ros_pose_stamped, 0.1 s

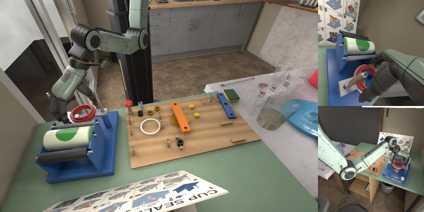R 349 -513 928, -2 1 -100, 20 -98 -1, 105, tips 19 -6 149, 31 118 150, 8 118 150, -13 50 76. Camera 851 -519 1328, -57 44 -69, 62 79 -1
pose: {position: {x: 0.3492, y: -0.5131, z: 0.9284}, orientation: {x: -0.995, y: -0.101, z: 0.010, w: 0.004}}
gripper: {position: 0.1050}
thumb: {thumb_x: 0.0192, thumb_y: -0.0064, thumb_z: 0.1489}
index: {index_x: 0.0308, index_y: 0.1177, index_z: 0.1501}
middle: {middle_x: 0.0077, middle_y: 0.1178, middle_z: 0.1499}
ring: {ring_x: -0.0133, ring_y: 0.0499, ring_z: 0.0761}

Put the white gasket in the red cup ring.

pose: {position: {x: 0.3511, y: -0.5110, z: 0.9611}, orientation: {x: -0.995, y: -0.101, z: 0.009, w: 0.003}}
gripper: {position: 0.1032}
thumb: {thumb_x: 0.0191, thumb_y: -0.0052, thumb_z: 0.1488}
index: {index_x: 0.0309, index_y: 0.1177, index_z: 0.1501}
middle: {middle_x: 0.0077, middle_y: 0.1177, middle_z: 0.1499}
ring: {ring_x: -0.0133, ring_y: 0.0484, ring_z: 0.0795}
